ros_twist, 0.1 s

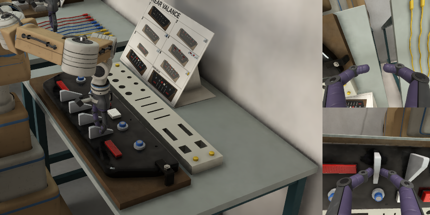R 248 -393 72, -1 5 -100, 0 100 5, 12, tips 0 -14 145, 0 14 146. L 339 298 141, 0 0 -100, 17 98 0, 26, tips 0 22 130, 0 -21 130. Base. Camera -308 -1707 1031, 44 73 -52, 87 -50 4

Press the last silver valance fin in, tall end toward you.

right_twist: {linear: {x: -0.003, y: 0.001, z: 0.102}, angular: {x: 0.00, y: 0.00, z: 0.00}}
right_gripper: {position: 0.022}
right_thumb: {thumb_x: 0.000, thumb_y: -0.011, thumb_z: 0.005}
right_index: {index_x: 0.000, index_y: 0.000, index_z: 0.000}
left_twist: {linear: {x: -0.006, y: 0.002, z: 0.002}, angular: {x: 0.00, y: 0.00, z: 0.00}}
left_gripper: {position: 0.026}
left_thumb: {thumb_x: 0.000, thumb_y: 0.000, thumb_z: 0.000}
left_index: {index_x: 0.000, index_y: 0.000, index_z: 0.000}
cmd_vel: {linear: {x: 0.000, y: 0.000}, angular: {z: 0.00}}
